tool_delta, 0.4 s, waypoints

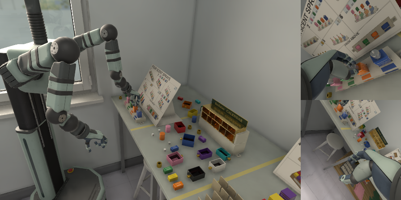R -231 608 703, 0 100 0, 82 1 57, 48, tips 13 9 105, 20 69 105, 6 70 105, -8 33 55. L -88 629 1158, -1 100 0, -76 0 -64, 11, tips 13 -28 104, 20 -52 105, 5 -51 105, -9 -35 48. Base. Camera 708, 1 46 89, 100 -2 0

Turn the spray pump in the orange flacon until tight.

R500500500500500500501t500500500i500499500m500500500r500500500 L499500500499501580489t501482493i499510496m500509495r500499498 B500500500
